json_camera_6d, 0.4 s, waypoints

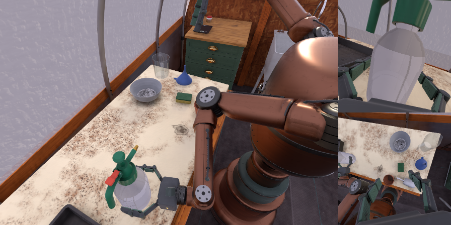R 118 -393 768, -22 75 62, -5 -64 76, 92. L -147 275 636, -98 -6 19, 18 -71 68, 138. Camera 737, -1 -69 -72
{"right": {"position": [0.118, -0.393, 0.768], "rotation": [-0.974, -0.138, -0.179, -0.050, -0.643, 0.764], "gripper": 0.092}, "left": {"position": [-0.147, 0.275, 0.636], "rotation": [-0.095, -0.701, -0.707, 0.179, -0.710, 0.681], "gripper": 0.138}}

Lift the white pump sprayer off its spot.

{"right": {"position": [0.118, -0.393, 0.768], "rotation": [-0.974, -0.138, -0.179, -0.050, -0.643, 0.764], "gripper": 0.092}, "left": {"position": [-0.147, 0.274, 0.636], "rotation": [-0.096, -0.701, -0.707, 0.179, -0.710, 0.681], "gripper": 0.098}}
